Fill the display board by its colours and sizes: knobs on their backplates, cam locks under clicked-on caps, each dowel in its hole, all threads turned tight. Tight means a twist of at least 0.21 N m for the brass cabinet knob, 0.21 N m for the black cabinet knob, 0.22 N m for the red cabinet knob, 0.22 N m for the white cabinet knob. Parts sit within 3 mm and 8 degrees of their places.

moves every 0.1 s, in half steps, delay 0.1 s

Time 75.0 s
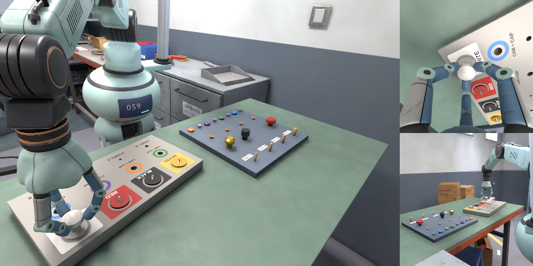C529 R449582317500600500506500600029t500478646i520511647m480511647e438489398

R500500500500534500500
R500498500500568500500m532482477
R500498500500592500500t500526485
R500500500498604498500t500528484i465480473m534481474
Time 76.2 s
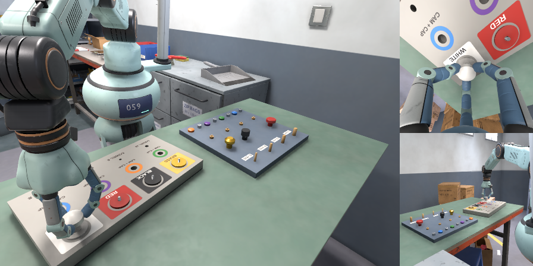C529 R449582317500600500592500461026t500480645i519510646m482511646e438489398

R502500500498612500500
R502500498500612498500
R500500498500610498500
R500500498498612500500
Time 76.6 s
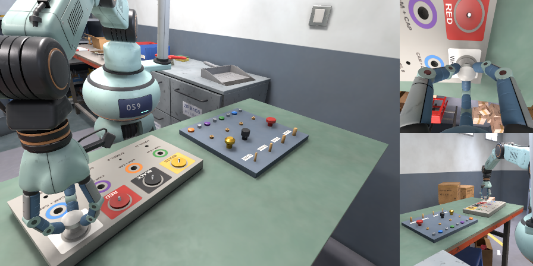C529 R449583317500600500533500406026t500480645i519510646m481511646e438489398

R500500498498612500500
R500500498500612498500
R500500498500612498500
R500500498500612500500
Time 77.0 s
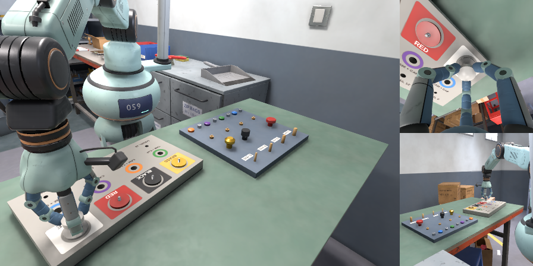C529 R449583318500600500451500413026t500480645i519510646m481511646e438489398

R500500498500612500500
R500500498498610500500
R500500498498610500500
R500500498500608500500i457477460
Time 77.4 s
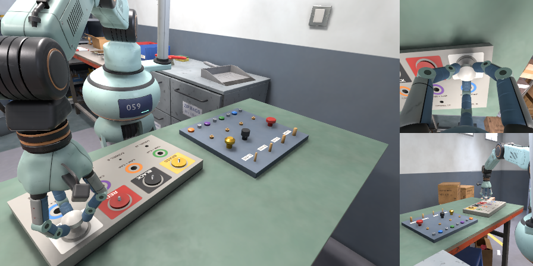C529 R449583317500600500402500479026t500480645i519510646m482511646e438489398

R498500498500600500500
R498500498500586500500i455480460m538473463
R498500496498550500500
Rt500534477i451484460m533470465
